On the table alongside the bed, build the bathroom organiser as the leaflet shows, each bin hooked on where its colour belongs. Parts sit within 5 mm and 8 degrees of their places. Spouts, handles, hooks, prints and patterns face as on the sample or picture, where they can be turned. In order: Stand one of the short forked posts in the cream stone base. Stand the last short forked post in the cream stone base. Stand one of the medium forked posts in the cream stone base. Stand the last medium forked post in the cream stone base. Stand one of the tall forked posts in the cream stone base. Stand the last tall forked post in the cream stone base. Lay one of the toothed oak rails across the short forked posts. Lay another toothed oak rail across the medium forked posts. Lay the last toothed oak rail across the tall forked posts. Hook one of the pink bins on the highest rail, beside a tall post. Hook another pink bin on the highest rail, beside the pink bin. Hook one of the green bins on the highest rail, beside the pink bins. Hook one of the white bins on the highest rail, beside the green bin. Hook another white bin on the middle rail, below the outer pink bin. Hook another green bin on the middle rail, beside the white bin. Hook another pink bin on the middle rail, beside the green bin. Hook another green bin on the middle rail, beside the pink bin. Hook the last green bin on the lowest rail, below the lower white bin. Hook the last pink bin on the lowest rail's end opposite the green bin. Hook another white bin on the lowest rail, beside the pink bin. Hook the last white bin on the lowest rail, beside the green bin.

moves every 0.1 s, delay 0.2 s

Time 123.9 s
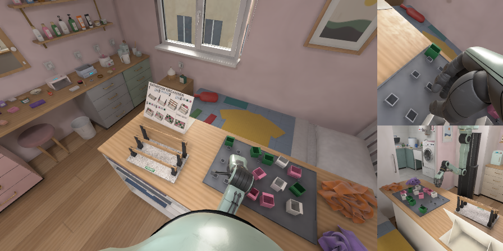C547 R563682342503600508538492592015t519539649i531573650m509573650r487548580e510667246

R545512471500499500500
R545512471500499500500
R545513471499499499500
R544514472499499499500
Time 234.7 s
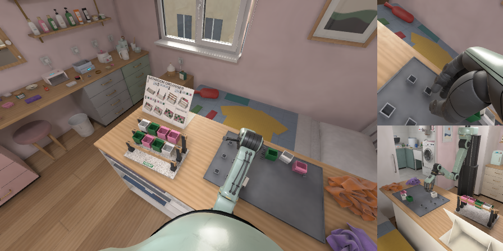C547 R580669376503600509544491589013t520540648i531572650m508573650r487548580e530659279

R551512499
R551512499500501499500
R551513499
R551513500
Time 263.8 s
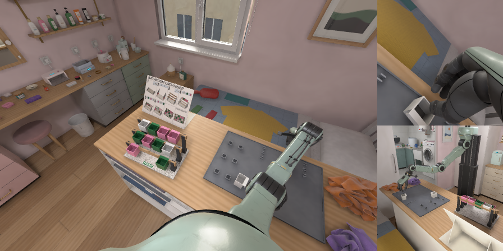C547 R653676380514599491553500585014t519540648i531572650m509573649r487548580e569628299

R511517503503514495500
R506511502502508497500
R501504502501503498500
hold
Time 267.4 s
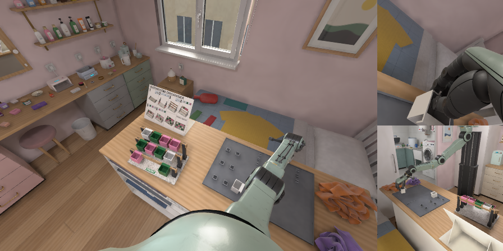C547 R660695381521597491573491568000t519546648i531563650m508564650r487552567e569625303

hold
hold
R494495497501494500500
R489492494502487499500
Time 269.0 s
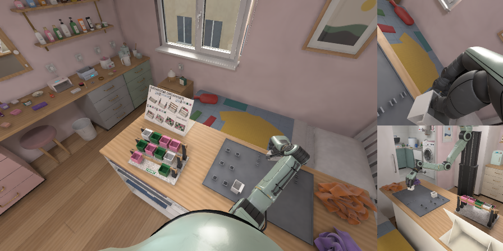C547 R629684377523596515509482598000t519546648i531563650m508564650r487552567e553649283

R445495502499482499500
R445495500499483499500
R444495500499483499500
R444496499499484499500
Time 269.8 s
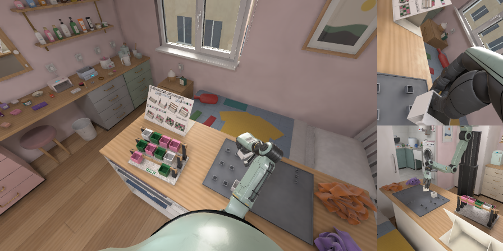C547 R581680378517596524459485590000t519546648i531563650m508564650r487552567e536658277

R445497495498484500500
R445497495498484500500
R445497495498484500500
R445498493498484500500
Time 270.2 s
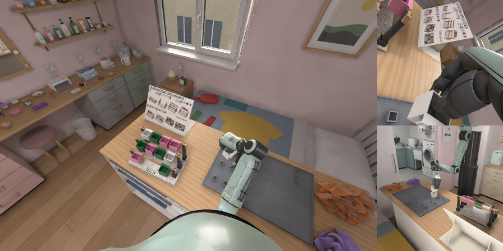C547 R557678376513596526438487578000t519546648i531563650m508564650r487552567e529660275

R446498492498484500500
R446497492498484500500
R445498491498483500500
R446499491498483501500
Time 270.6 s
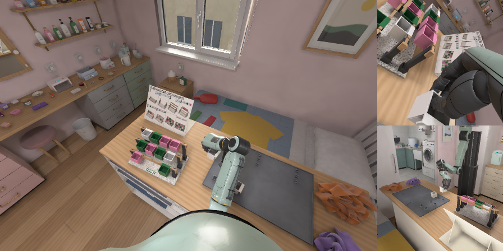C547 R533677373508596526422490561000t519546648i531563650m508564650r487552567e523662273

R446498491498483501500
R446498490498483501500
R446499489499482501500
R447500489499481501500
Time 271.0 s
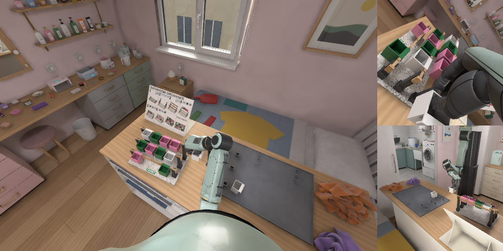C547 R509677369502597525409492540000t519546648i531563650m508564650r487552567e518662274

R449501489498481501500
R451502490498481501500i497492497m500494497
R454502490498481501500
R456503491499481502500
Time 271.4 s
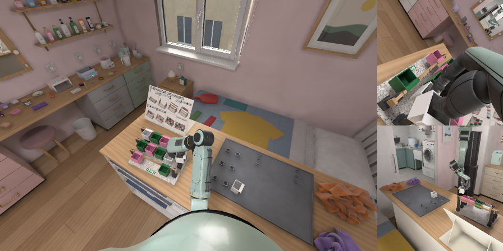C547 R485677364496597523401492514000t519546648i531563650m508564650r487552567e512662276

R459504493499481502500
R462506494499482501500
R466506496499482501500
R469508497499481501500
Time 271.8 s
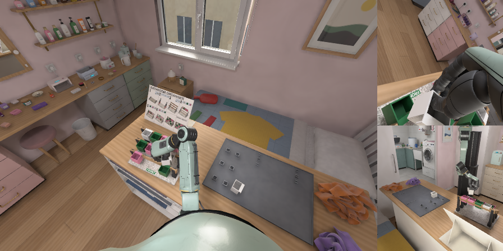C547 R466678360489598519401492485000t519546648i530563650m508564650r487552567e507660281

R472509500500481501500
R475509501500482501500
R479510502500482501500
R481512504500482501500
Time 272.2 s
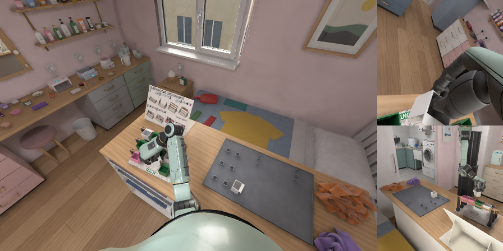C547 R451682359483598514410491458000t519546648i530563650m508564650r487552567e501656289

R483513506500482501500
R485513507500481500500
R487514508501482500500
R487514509501482500500
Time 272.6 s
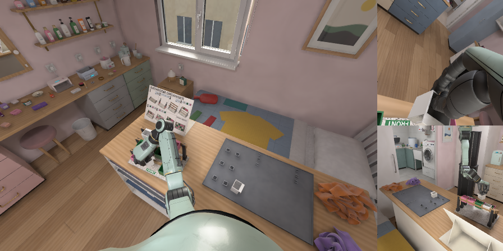C547 R442687360479597508425489434000t519546648i530563650m508564650r487552567e496651298

R488514509501482500500
R489514508501484500500
R494514505500490500500
R498511501
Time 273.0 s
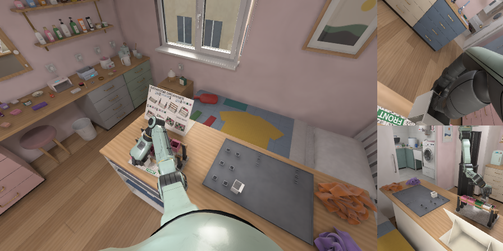C547 R436694364477597503447490416000t519546648i530563650m508564650r487552567e488641310

R500506499
R501502499
R501500500
hold
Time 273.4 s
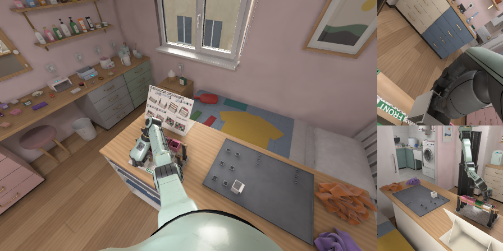C547 R435699365477597500455489411000t519546648i530563650m508564650r487552567e486636314

hold
hold
R502503503501500501500
R503506506
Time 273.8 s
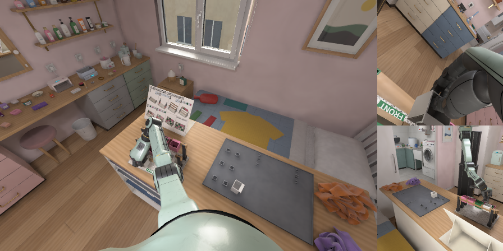C547 R435699365477597500455490411000t519546648i530563650m508564650r487552567e486636314

R503507507501500501500
R502506506
R502506503
R501507501
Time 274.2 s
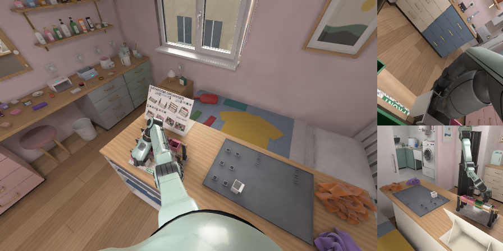C547 R436701367476597502455490411000t519546648i530563650m508564650r487552567e486635316

R500507500
R500507500
R500506500
R500504500
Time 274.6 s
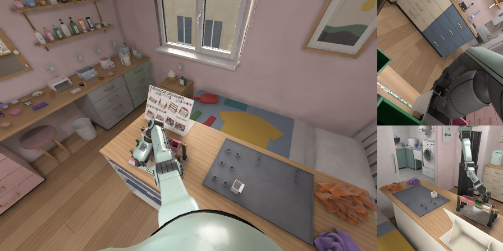C547 R436704368476597502455490411000t519546648i530563650m508564650r487552567e486633317

R500502499
hold
R500500500
hold
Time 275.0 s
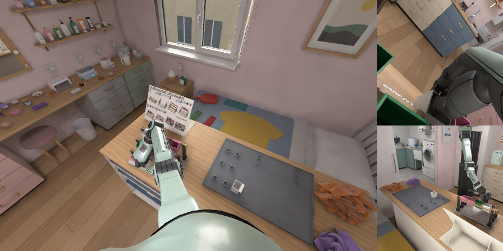C547 R436706368476597502455490411000t519546648i530563650m508564650r487552567e486633317

hold
Rt500511497i499494498m500495498
Rt500504499i500498499m500498499
Rt500499500i500501500m500501500
hold
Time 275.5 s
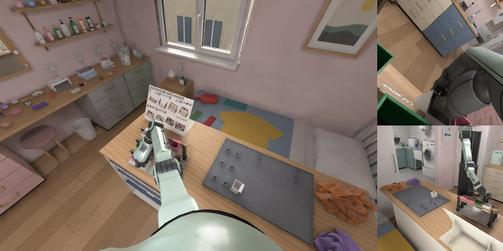C547 R436706368476597502455490411000t519546648i530563650m508564650r487552567e486633317

Rt500499500i499501500m500501500
Rm500501500
Rt500497500i500503500m500503500
Rt500494500i500507500m500506500r500498503
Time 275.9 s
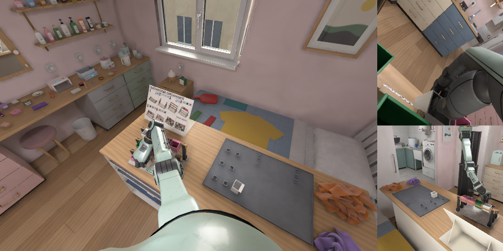C547 R436706368476597502455490411002t519544649i530565650m508566650r487552567e486633317

Rt501495500i501507500r500497507
Rt501498500r500497508
Rr500498508
hold
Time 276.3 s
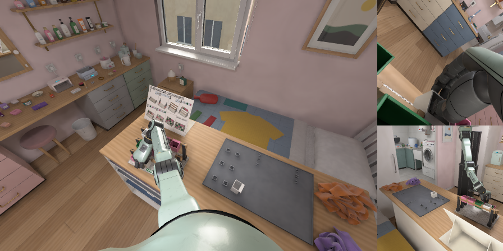C547 R436706368476597502455490411013t519539649i530571650m508572650r487549572e486633317

R500499500r500500504
R500490500
R500480499m500501500
R501474499500501500500
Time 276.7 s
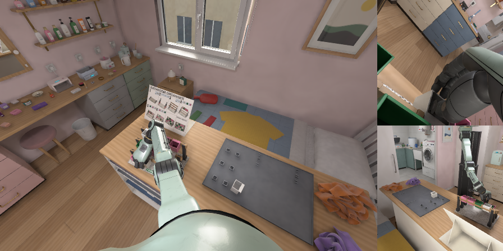C547 R436705368476597502455490411014t519540649i530572650m508572650r487548579e486633317

R503474499500503500500
R509481498499509499500
R514489497499515499500
R517495496499518499500
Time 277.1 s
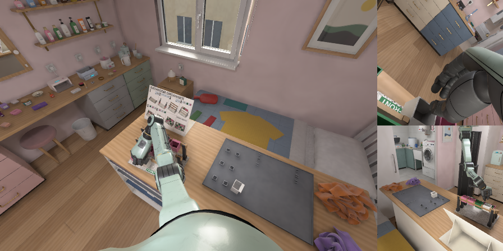C547 R437695368476597503451491413014t519540649i530572650m508573650r487548580e487636314

R518496495498518499500
R518497496498518499500
R517497496498518498500
R517497496498518498500
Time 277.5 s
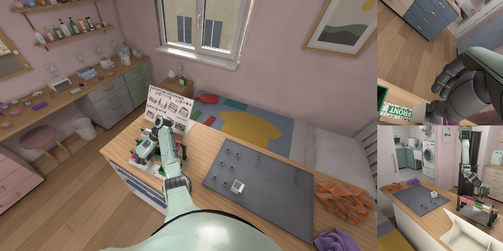C547 R444692366480598507430491429014t519540649i530572650m508573650r487548580e494645306

R517498497498518499500
R518498497498518499500
R518497496498518499500
R518498496498518500500
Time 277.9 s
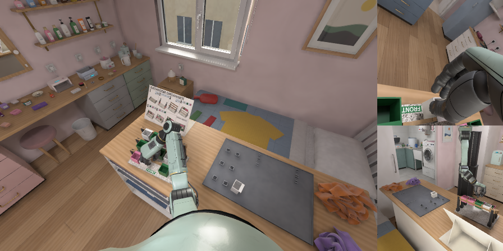C547 R452691365484598509413491452014t519540649i530572650m508573650r487548580e500652297

R517498497498518500500
R517498497498518499500
R517498497498518499500
R517498496498518500500
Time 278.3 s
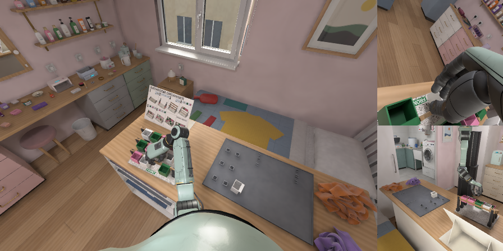C547 R460690363488599510403490478014t519540649i530572650m508573650r487548580e505657288

R518498497498519500500
R518498496498518500500
R517498496498518500500
R517498497498518500500
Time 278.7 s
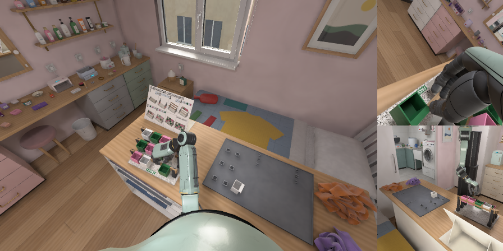C547 R468689362491599510401490507014t519540649i530572650m508573650r487548580e508661279

R517498497498518500500
R517498497498518500500
R517498497498518500500
R518498497498518501500
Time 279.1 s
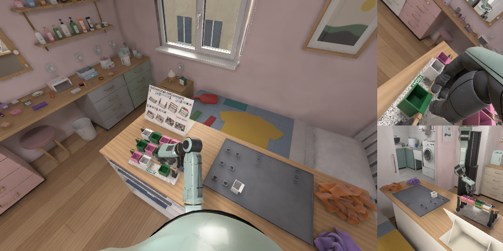C547 R476688360493599509407490535014t519540649i530572650m508573650r487548580e510664270

R518499497498518501500
R518499496498518501500
R517498497498518501500
R517498497498518501500
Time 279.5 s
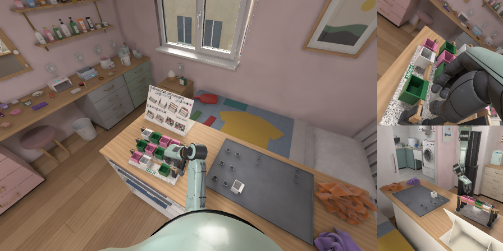C547 R484687359494600507420490560014t519540649i530572650m508573650r487548580e511665262

R518498497499518501500
R518499496499518501500
R518498496498518501500
R518498497499518501500
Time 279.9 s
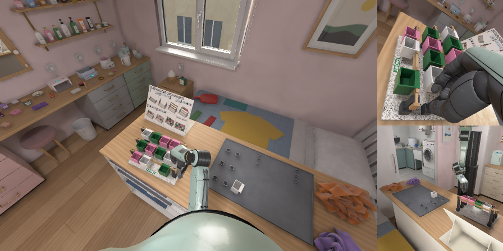C547 R492686357493600507440490580014t519540649i530572650m508573650r487548580e511666255

R517499497499518502500
R517499497499518502500
R518498496499518501500
R518498496499518501500
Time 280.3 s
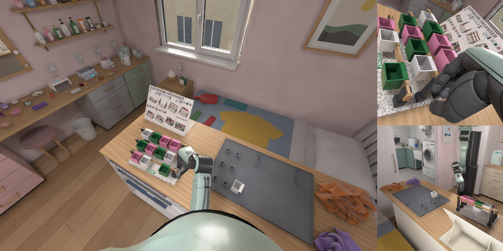C547 R499685356492599507465491593014t519540649i530572650m508573650r487548580e510667248

R518499497500518502500
R518499497500518502500
R517498496500518502500
R517499496500518501500
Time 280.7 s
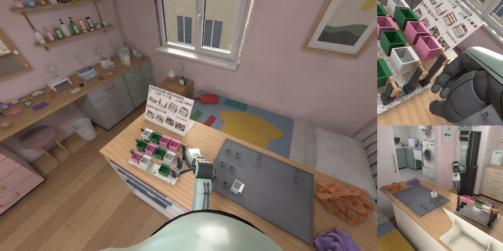C547 R508685354491599508493491599014t519540649i530572650m508573650r487548580e509667243

R518499496500518501500
R517498497500518502500
R517499497500518502500
R518500496500518501500
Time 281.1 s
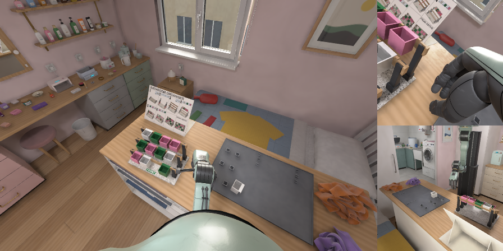C547 R516684353490599511521491597014t519540649i530572650m508573650r487548580e509667239

R518499496500518501500
R517499496500519502500
R517499497501519502500
R517499497501518501500
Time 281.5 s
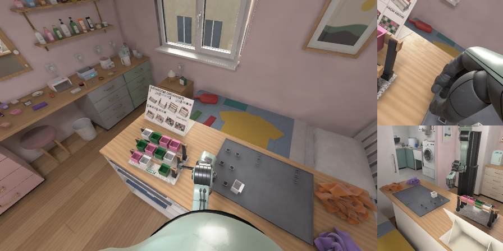C547 R523684351490599514547492588014t519540649i530572650m508573650r487548580e509666237

R517499496501518501500
R517499496501518501500
R517499496501518501500
R517500497501518501500
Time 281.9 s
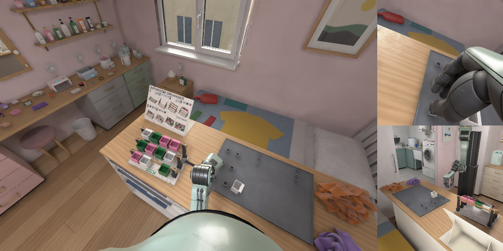C547 R531683350492598518570492571014t519540649i530572650m508573650r487548580e509666237

R517500497501518501500
R518500496501518501500
R518500496501518501500
R517500497502519500500
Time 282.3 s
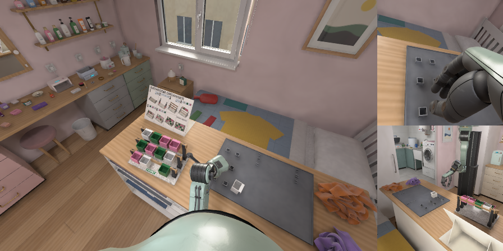C547 R539683348495597522587493548014t519540649i530572650m508573650r487548580e509667239

R517500497502518500500
R516501496501518501500
R517501496501518501500
R517501497502518500500
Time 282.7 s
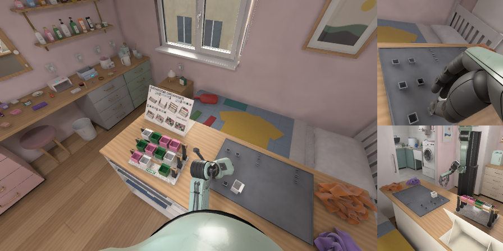C547 R547683347501597526597493522014t519540649i530572650m508573650r487548580e510667243

R517501497502519499500
R516501497501518499500
R516502497501518500500
R517503497502518500500
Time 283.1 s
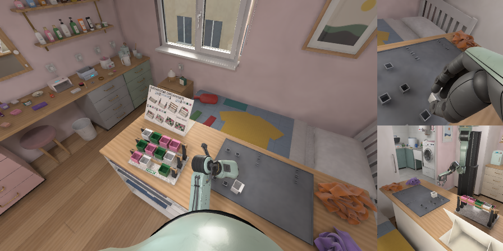C547 R555683345508596528600493493014t519540649i530572650m508573650r487548580e510667249

R517504497502518500500
R517505497502519499500
R517506497501519499500
R517509497501518499500
